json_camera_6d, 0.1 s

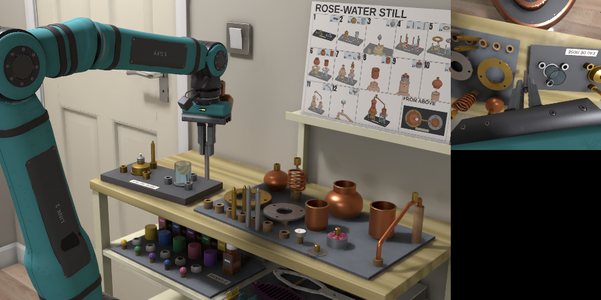R -45 0 1590, 0 96 29, -94 -10 34, 10. Camera 598, 0 -96 -29
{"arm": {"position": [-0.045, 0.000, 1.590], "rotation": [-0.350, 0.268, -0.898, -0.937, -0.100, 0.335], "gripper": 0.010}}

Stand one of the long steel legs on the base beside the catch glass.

{"arm": {"position": [-0.071, -0.028, 1.639], "rotation": [-0.351, 0.276, -0.895, -0.936, -0.104, 0.335], "gripper": 0.000}}
